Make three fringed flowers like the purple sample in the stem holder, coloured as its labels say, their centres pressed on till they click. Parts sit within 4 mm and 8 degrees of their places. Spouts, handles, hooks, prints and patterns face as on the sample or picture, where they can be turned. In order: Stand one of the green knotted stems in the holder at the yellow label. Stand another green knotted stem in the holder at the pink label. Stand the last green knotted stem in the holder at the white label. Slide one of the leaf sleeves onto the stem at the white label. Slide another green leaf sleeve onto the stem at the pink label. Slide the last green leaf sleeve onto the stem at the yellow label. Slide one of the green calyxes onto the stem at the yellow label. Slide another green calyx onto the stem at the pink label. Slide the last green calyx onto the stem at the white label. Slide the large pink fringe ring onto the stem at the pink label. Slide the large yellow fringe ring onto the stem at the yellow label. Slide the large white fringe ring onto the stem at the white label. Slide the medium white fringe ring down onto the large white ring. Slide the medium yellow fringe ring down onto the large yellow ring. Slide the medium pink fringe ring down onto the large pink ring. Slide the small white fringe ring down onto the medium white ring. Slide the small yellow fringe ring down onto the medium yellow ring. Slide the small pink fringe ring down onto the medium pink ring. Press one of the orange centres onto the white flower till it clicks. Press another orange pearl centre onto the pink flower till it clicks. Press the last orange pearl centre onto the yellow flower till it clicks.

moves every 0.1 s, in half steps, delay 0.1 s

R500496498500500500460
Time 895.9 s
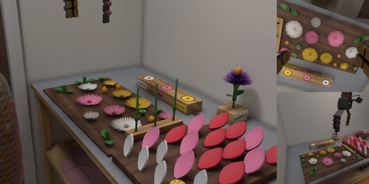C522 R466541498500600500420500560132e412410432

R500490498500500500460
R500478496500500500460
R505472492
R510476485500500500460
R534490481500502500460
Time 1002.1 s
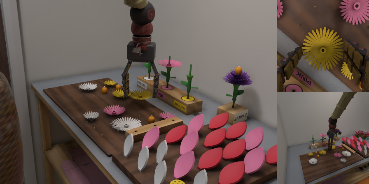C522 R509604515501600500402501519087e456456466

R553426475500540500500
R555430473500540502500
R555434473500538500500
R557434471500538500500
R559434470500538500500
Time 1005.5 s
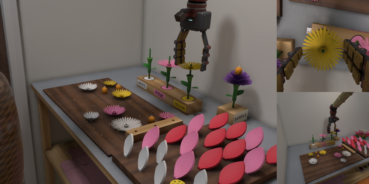C522 R551580516500600500430500571087e472464462

R494518497
R494508497500500500522
hold
R498498498
hold
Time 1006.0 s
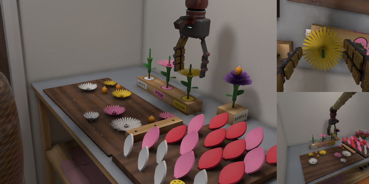C522 R551584515500600500430500571087e473466462

hold
hold
hold
hold
R496496500
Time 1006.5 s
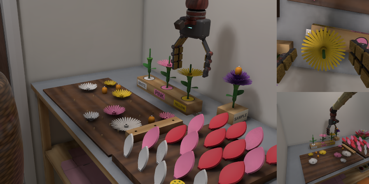C522 R551585515500600501430500571109e473467462

hold
hold
R487494491
R474492479
R453496463500502500500
R438502452500508500500
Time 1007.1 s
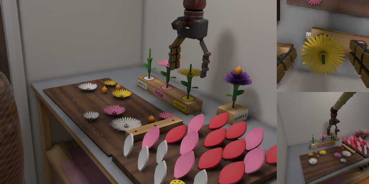C522 R548584513500600501430500571109e472464461

R431510447500520500500
R436510452500530500500
R442514458500536500500
R446516460500536502500
R447516463498536502500
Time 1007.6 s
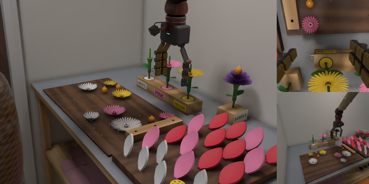C522 R532588501501600501448500585109e464452455

R449516463498536500500
R449516465500536500500
R449516465500538500500
R449516465500538502500
R449518467500536502500
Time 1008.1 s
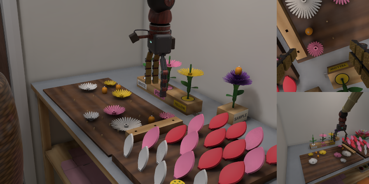C522 R519593491501600501479500598109e459447452

R451520465500536500500
R451520465500536500500
R449522463500536500500
R447522463500536500500
R444528460498534500500
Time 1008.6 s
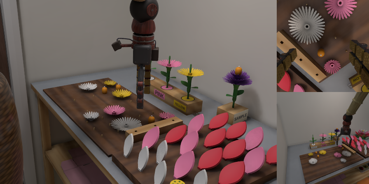C522 R507599482501600501512499599109e456445449

R445528462500532500500
R457526470500522500500
R472516479
R485508490
hold
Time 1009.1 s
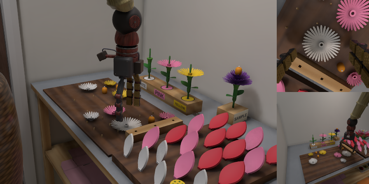C522 R497606475501600501532499595109e454445447

R496498498
hold
hold
hold
R500512498500500502500
R502528498
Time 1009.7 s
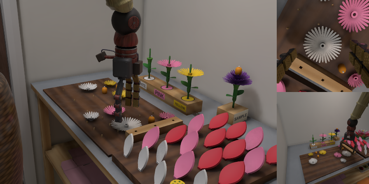C522 R496606475501600500531499595109e454445447

R502540498
R500536498
R498524498
R498510498
hold
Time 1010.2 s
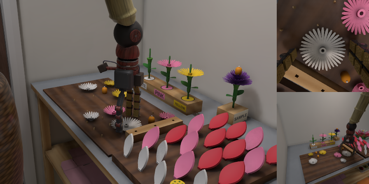C522 R497615474500600500531500595109e458452450

hold
R498496500500500500478
hold
hold
hold
hold
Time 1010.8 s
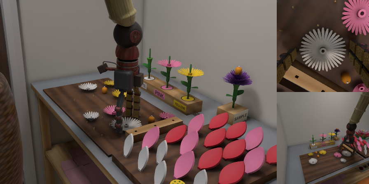C522 R497616474500600500531500595109e459452450

hold
hold
hold
hold
hold
